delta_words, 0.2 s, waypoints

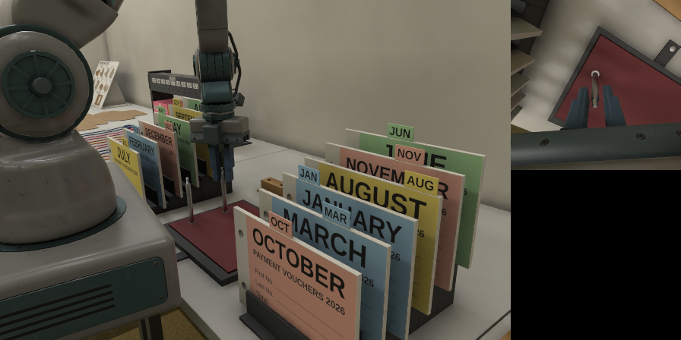R -79 267 792, 0 100 0, 95 0 -33, 17. Base. Camera 364, -1 31 95, 100 5 0

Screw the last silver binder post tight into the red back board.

R right 0 tipaway 0 close 17 B500500500
